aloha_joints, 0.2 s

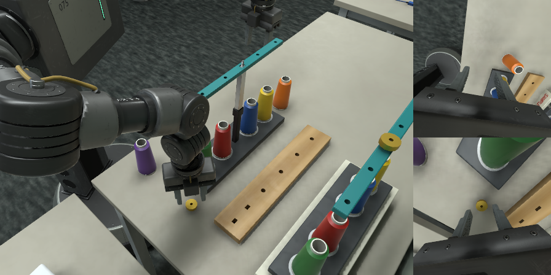R joints 108 36 -125 108 -62 6 43, 505 -284 50, 1 0 -100, 90 44 1, 47. L joints 123 20 -127 95 -63 28 45, 560 210 182, 0 0 -100, 90 -44 0, 56. Torso joints 630. Base. Camera 657 -658 715, -19 64 -75, 96 28 0
[2.141, 0.358, -2.215, 1.655, -1.105, 0.497, 0.782, 0.51, 1.887, 0.621, -2.185, 1.886, -1.085, 0.110, 0.759, 0.42, 0.630, 0.000, 0.000, 0.000]

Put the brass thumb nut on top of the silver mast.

[2.140, 0.356, -2.216, 1.651, -1.105, 0.498, 0.780, 0.51, 1.849, 0.610, -2.190, 1.861, -1.071, 0.094, 0.748, 0.42, 0.630, 0.000, 0.000, 0.000]
